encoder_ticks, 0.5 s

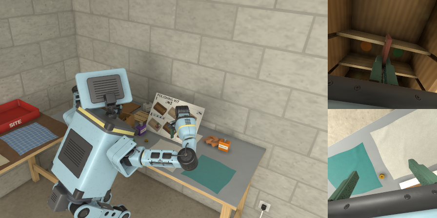R joints 145 66 -81 116 112 -112 55, 411 -329 193, 0 0 -100, 1 100 0, 110. L joints 139 67 -93 136 103 -94 2, 366 269 72, 0 0 -100, 93 38 0, 5. Torso joints 328. Base. Camera -644 -1161 1137, 64 60 -48, 70 -71 6
3697,2797,1125,3367,3323,777,2679,110,3630,2805,987,3594,3220,982,2068,5,328,0,0,2048

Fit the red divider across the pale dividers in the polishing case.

3697,2797,1125,3367,3323,777,2679,110,3623,2806,984,3596,3212,986,2068,0,328,0,0,2048
